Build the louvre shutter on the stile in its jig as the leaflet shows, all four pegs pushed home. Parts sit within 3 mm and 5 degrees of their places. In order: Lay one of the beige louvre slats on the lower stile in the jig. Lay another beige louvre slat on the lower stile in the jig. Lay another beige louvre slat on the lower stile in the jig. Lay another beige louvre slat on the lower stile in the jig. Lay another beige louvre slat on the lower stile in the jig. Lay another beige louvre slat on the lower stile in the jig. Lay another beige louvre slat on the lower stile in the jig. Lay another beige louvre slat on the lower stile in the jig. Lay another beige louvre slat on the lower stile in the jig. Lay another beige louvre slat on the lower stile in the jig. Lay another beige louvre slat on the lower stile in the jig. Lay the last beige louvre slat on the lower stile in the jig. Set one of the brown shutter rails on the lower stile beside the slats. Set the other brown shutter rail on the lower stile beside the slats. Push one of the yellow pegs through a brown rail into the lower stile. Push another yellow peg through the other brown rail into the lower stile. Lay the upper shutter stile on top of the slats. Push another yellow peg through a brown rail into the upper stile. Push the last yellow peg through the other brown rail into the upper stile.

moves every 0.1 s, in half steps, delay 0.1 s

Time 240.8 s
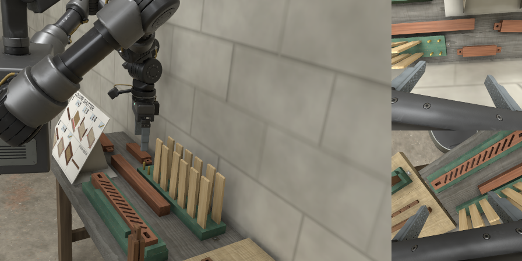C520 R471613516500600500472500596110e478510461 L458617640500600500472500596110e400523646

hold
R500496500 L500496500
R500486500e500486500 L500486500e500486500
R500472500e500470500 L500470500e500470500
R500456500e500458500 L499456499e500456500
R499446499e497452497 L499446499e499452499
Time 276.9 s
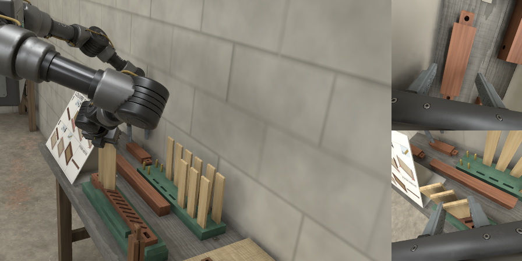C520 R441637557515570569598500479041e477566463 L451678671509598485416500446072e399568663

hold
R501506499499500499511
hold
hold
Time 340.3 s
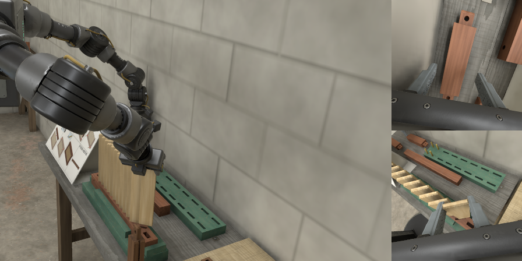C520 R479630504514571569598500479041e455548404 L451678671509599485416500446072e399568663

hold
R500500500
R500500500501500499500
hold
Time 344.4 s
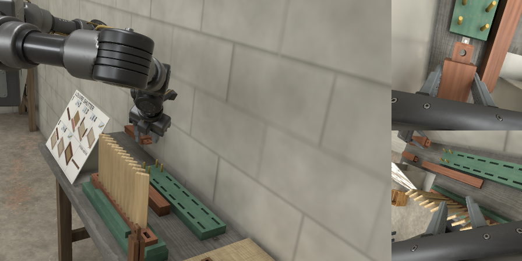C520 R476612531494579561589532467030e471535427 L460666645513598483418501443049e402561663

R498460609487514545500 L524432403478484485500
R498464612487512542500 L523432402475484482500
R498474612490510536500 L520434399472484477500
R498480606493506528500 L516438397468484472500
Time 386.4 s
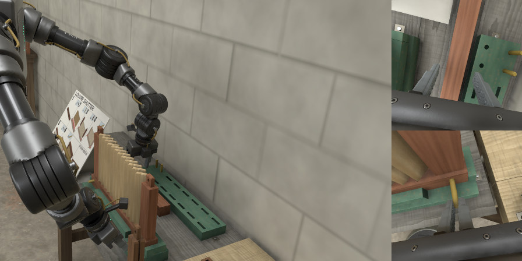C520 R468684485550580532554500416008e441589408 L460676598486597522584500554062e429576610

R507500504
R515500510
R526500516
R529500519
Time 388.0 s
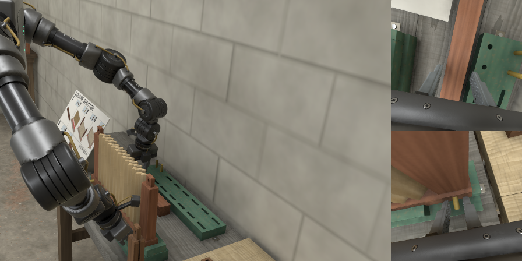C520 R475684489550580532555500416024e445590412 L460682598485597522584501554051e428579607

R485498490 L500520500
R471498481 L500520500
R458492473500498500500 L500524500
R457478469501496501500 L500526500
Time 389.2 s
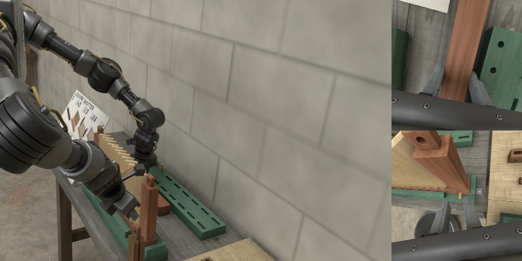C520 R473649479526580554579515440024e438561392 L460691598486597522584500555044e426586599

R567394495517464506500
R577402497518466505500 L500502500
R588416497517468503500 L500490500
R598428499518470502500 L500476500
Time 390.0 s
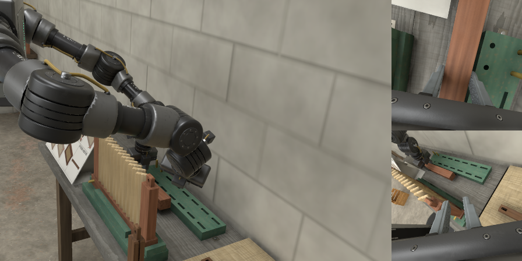C520 R507618478496564577595527483024e450551399 L460683598487597522584499555044e427581606

R575460492513490499500 L500474500
R547466494 L500488500
R521480496
R506490497500500500500
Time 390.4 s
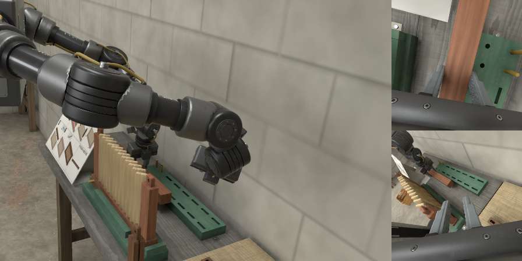C520 R521611476491558581595528491024e462549413 L461678598486597522584500555044e429577609

hold
hold
hold
hold
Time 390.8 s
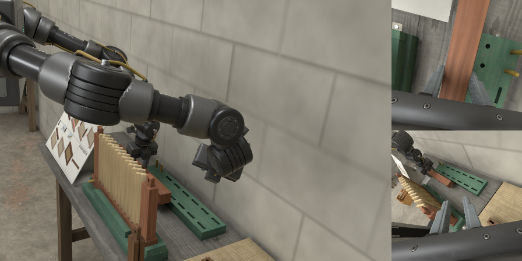C520 R521611476491558581595528491024e463548414 L460678598486597522584500555044e429577609

hold
R496500501
hold
hold
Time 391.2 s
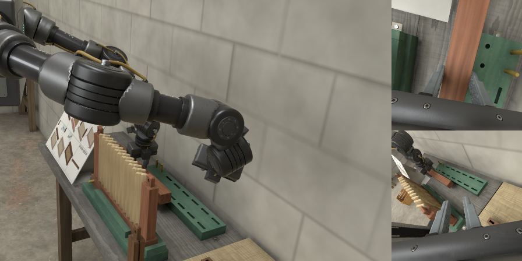C520 R521611476491558581595528491024e463548414 L460678598486597522584500555044e429577609

R500500500
hold
hold
L501480499499502499500
L503458497496506496500
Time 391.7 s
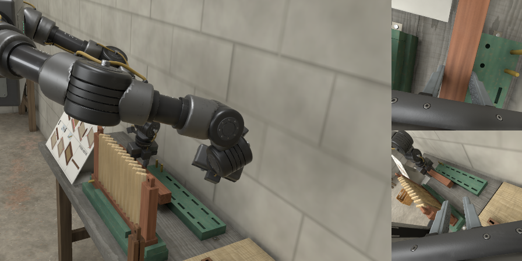C520 R521611476491558581595528491024e463548414 L461678598486597522584500555044e429577609

L510424496493512493500e505440558
L510400496490518490500e509412568
L513380493489522488500e509386565
L510376493488522490500e501388562
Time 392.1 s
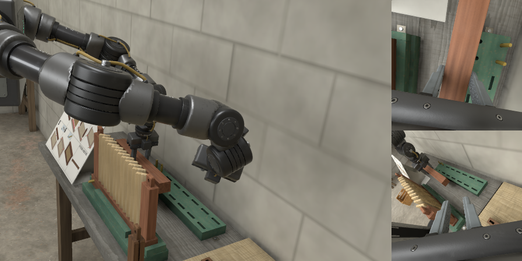C520 R521611476491558581595528491024e463548414 L462666597493598518588498548044e430567619

L512374492488522490500e493400556
L510374490489524488500e487404551
Re500500500 L508376482489532488500e488392534
L499384473493542490500e490392518
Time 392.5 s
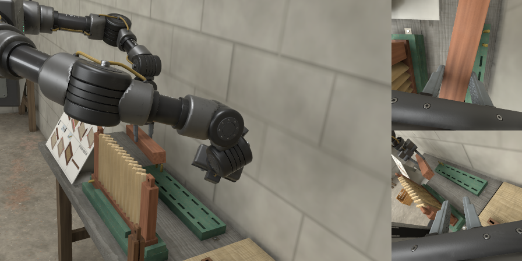C520 R521611476491558581595528491024e463548414 L465642595503599510594493534044e429546631

L490402460499552493500e494412500
L480422450504558496500e501434483
L476442443509562497500e507446469
L473456443509562497500e508454462
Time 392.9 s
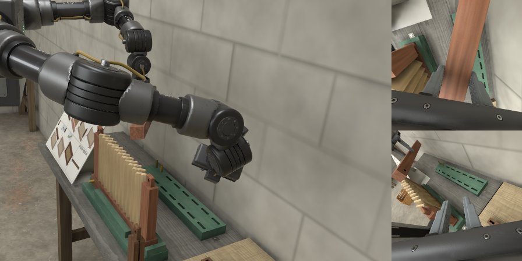C520 R521611476491558581595528491024e463548414 L463623588512599506599488500044e428529632

L473464443510562499500
L469468444513562499500
L468472442513562499500
L469472441513562499500
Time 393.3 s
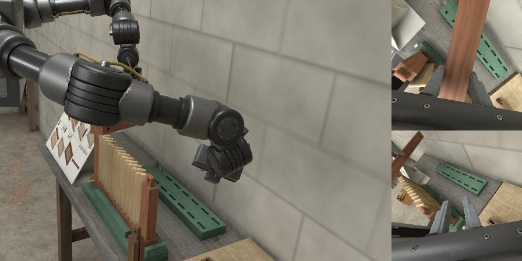C520 R521611476491558581595528491024e463548414 L458615577516598507590489457044e430521623

L471474440511562498500
L473476443511562498500
L475480444510562499500
L478482447508560500500e503478456
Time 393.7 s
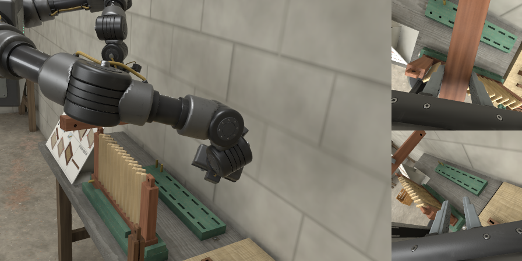C520 R521611476491558581595528491024e463548414 L452611565521597508562493422044e431515613

L480486447507560499500e501480460
L482490448506562497500e501486466
L483494447503562497500e502496476
L486496450503562497500e502498479
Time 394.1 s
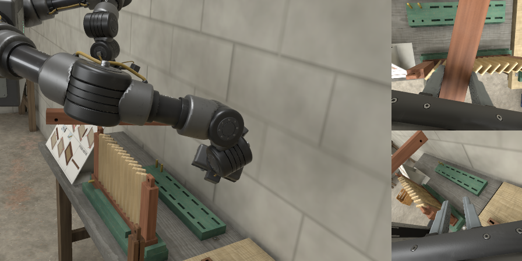C520 R521611476491558581595528491024e463548414 L448609555524597503523497403044e432512605

L487500452501562499500e503506486
L490502452501564499500e506516492
L490504452500562500500e507524499
L492506453500562500500e506518495
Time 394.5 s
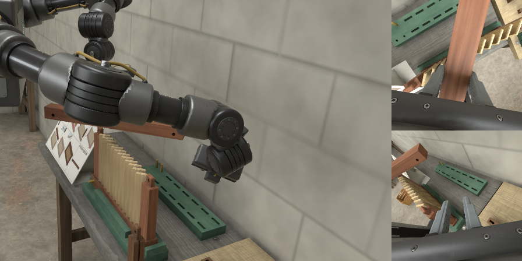C520 R521611476491558581595528491024e463548414 L446609545525597494479499402044e433513602

L490506454499562499500
L490508454499564499500
L490522454499562499500
L494540459500556497500
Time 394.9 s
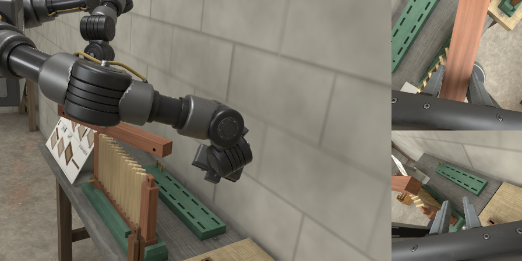C520 R521611476491558581595528491024e463548414 L444611535520597484438499421044e434517602

L500566467500540497500
L503582480500524500500
L503570492500510500500
L501546499
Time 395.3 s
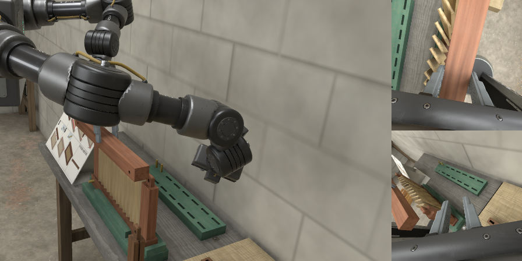C520 R521611476491558581595528491024e463548414 L444623528515597478417500444044e436528598

L499520501
L499504501500500500500
L499496501
hold
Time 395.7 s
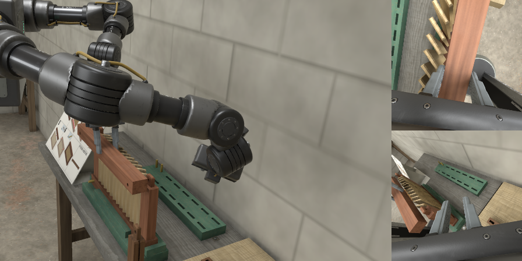C520 R521611476491558581595528491024e463548414 L444630528515596478417500445044e437534597

hold
L503494503500502500500
L504492507
L507492507500502500500
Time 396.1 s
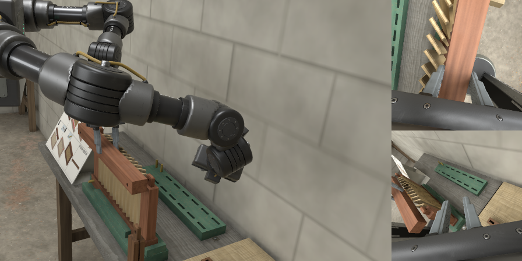C520 R521611476491558581595528491024e463548414 L445629528514597478416500446044e437534598

L505494506
L504496504
L503496503
hold
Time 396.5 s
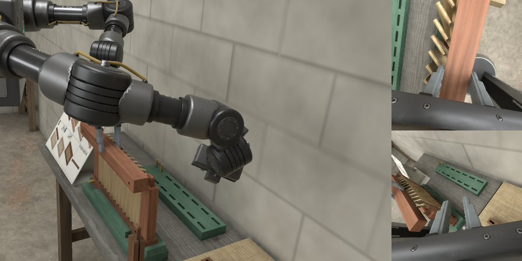C520 R521611476491558581595528491024e463548414 L446629530514597478416500446044e437533599

L501496501
hold
L499496501
L493494498
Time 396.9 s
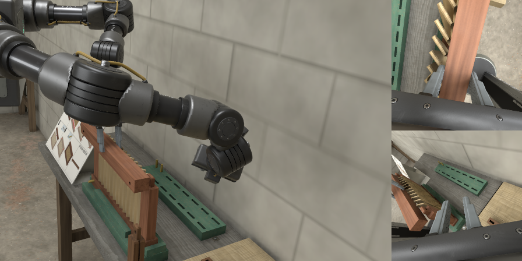C520 R521611476491558581595528491024e463548414 L446629530514597478416500446044e437533599

L489486494
L489468494
L496452498
L510452507
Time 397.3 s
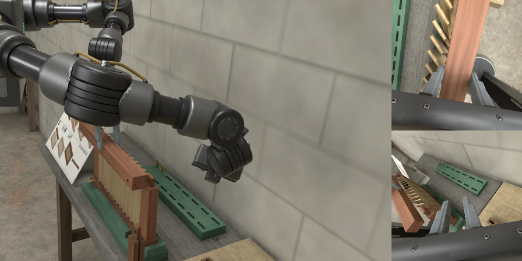C520 R521611476491558581595528491024e463548414 L445625529514597478416500446044e437531598

L524464516e494468517
L535484525e495484521
L540496528e496496523
L536502524e498504521
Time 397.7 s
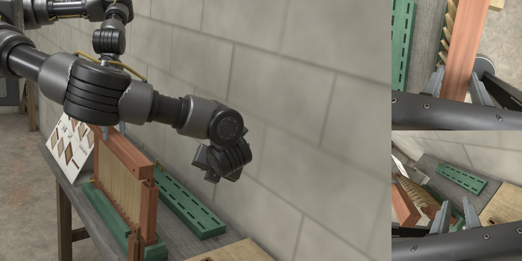C520 R521611476491558581595528491024e463548414 L450620532514597478416500446044e436525601

L528500521e498502516
L514498512e498500510
Le500502503
hold
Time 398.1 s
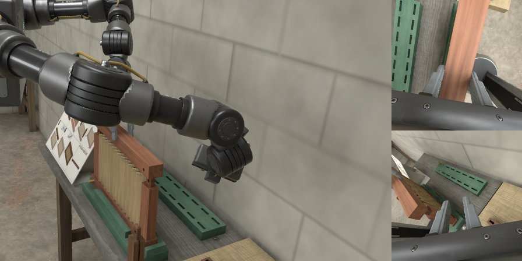C520 R521611476491558581595528491024e463548414 L455620535514597478416500446044e435526605

hold
hold
L500502500
L500506500499500499500
L497510500
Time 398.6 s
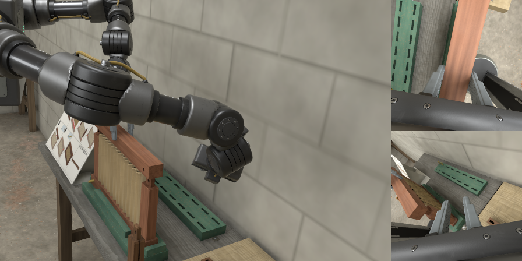C520 R521611476491558581595528491024e463548414 L455620535514597478416500446044e435527605

L497510500
L497514500
L500518500
L499524501
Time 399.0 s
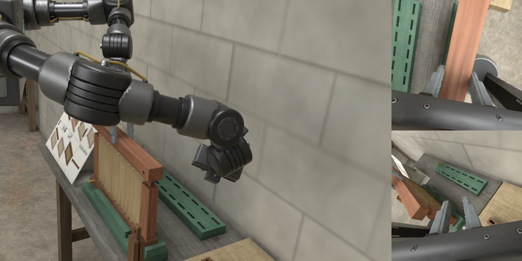C520 R521611476491558581595528491024e463548414 L455623535515596478416500446044e436529605

L499524501
L497522500
L500518500
L500510500
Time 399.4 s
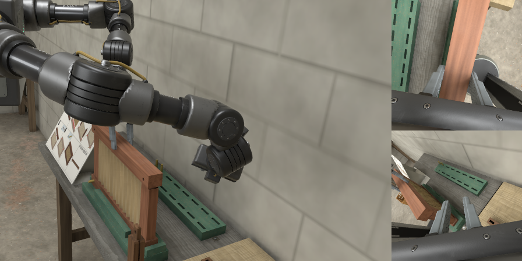C520 R521611476491558581595528491024e463548414 L455629535514596478416500446044e436533605

hold
hold
hold
L500504500500500500516
hold
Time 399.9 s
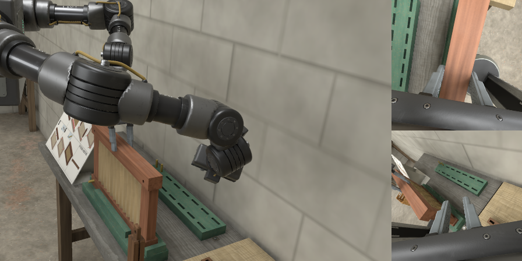C520 R521611476491558581595528491024e463548414 L455630535515596478416500446044e436534604

hold
hold
L499498501
L499484501
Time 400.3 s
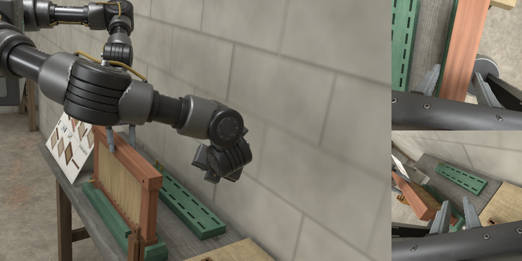C520 R521611476491558581595528491024e463548414 L455630535515596478416500446060e436534604

L499466501
L500450503e494456505
L504444507500498500500e493452510
L515456527500490500500e491464525
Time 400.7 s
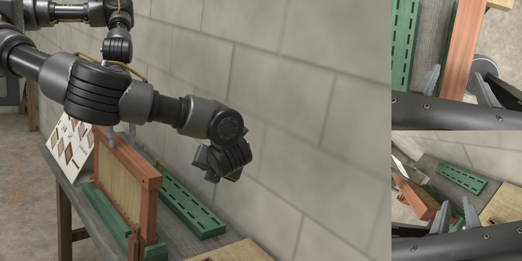C520 R521611476491558581595528491024e463548414 L455625535515596478416500446060e436530605

L527472552500480500500e489476541
L538496582500466500500
L546512599499456501468
L549530608499450501500
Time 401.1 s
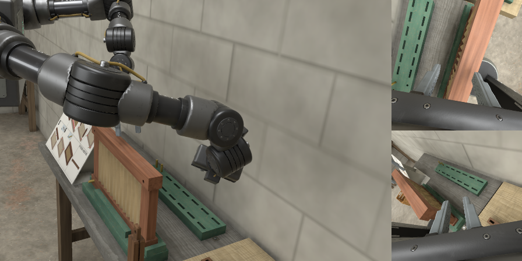C520 R521611476491558581595528491024e463548414 L459619544518596480424501435060e434525612

L546540608500446500500
L542548606501442499500
L539552603501440499500
L537558600500440500500
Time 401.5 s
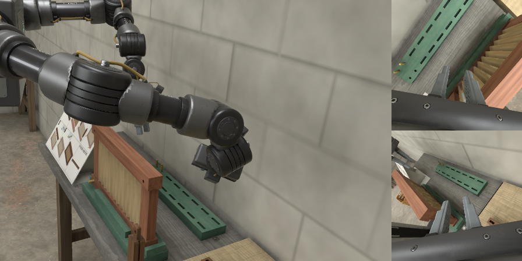C520 R521611476491558581595528491024e463548414 L469626565523596487452500412028e431531624

L534564597500438500500
L530568596500438500500
L527572596501438501500
L525574591500440500500e491554514
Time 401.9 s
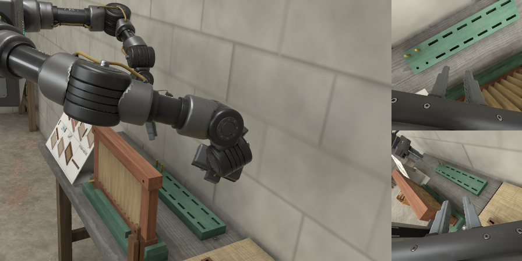C520 R521611476491558581595528491024e463548414 L476638585526597497492499400028e429541631

L523578588501442499500
L520582586501446499500
L517584580500450500500
L516586575500456500500
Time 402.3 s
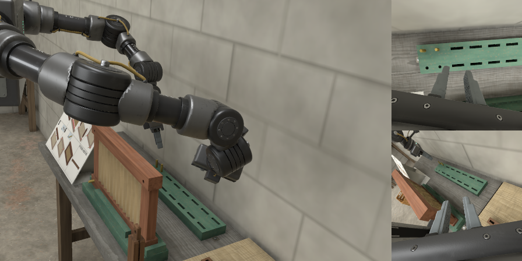C520 R521611476491558581595528491024e463548414 L480654603524597508532500405028e427553633

L512584568501464499500
L510568548501480499500
L505546528
L502522511
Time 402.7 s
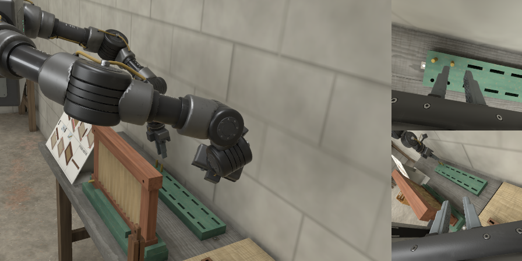C520 R521611476491558581595528491024e463548414 L483670616521597514554500416028e425566631

hold
hold
hold
L500508500
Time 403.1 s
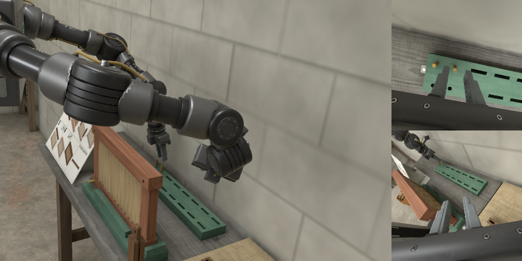C520 R521611476491558581595528491024e463548414 L483673618522597514554500416028e425568631

L500520500
L500536500
L501544501499498499500
L499542501
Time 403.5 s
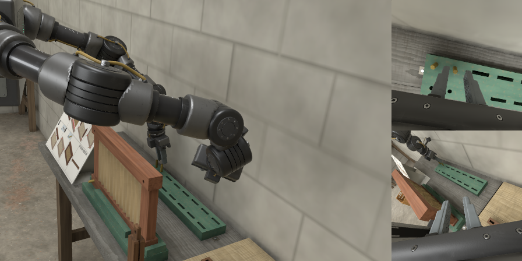C520 R521611476491558581595528491024e463548414 L483677618522597514554500416028e425571629

L500528503500500500472
L500516500
L500506500
hold
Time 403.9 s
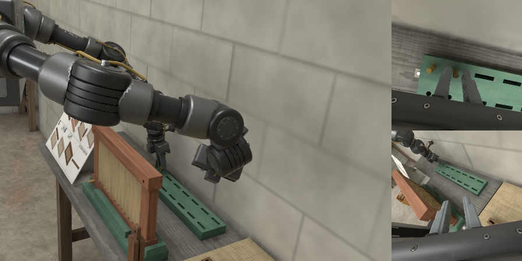C520 R521611476491558581595528491024e463548414 L483683618522597514555500416014e424576626

hold
hold
R497500503 L500496500
R491498514500500497500 L500484500
R484498529499500496504 L500468500
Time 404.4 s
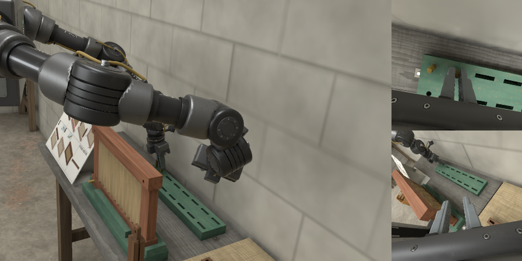C520 R521611476491558581595528491024e463548414 L483683618522597514554500416008e424576626

R469500554497498491500 L499454499499500499500
R454500579499498487500 L497444494494502497500
R445498596499498484500e481510477 L492434477480506494500e487446565
R443496600499498482500 L484424457465512489500
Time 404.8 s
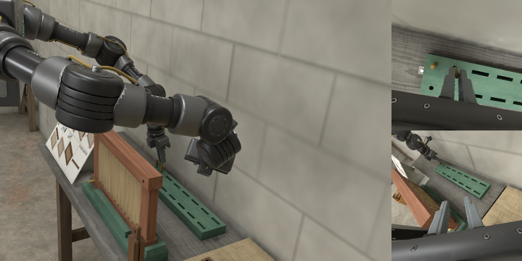C520 R515611486493559580597523492028e460550410 L483675618523597513554498416008e424570631

R443496603498496480500 L479414437450518484500
R443496603498496477500 L478408427441522481500
R442498604498496477500 L480404426437524480500
R443498603498498477500 L481406427434524480500
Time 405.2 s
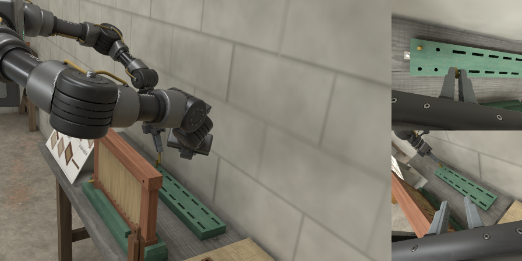C520 R504611506499561579599510493028e459552409 L480659607532593482544469416008e415561650

R445498602498498477500 L482404429433524478500
R446498600499496479500 L485402432434524477500
R445500602498496480500 L488398432434524477500e449524534
R445498602498496480500 L491396435434522477500e461530520
